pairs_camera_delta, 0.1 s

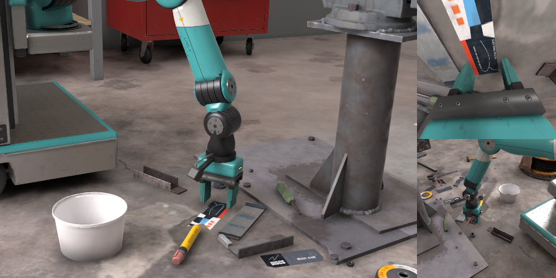R 24 139 1397, -4 94 34, -91 -17 37, 55. Camera 620, 3 -94 -34

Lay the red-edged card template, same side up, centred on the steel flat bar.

position x=+0 y=+3 z=+1 rotation rx=-0.1 ry=+0.1 rz=+0.0
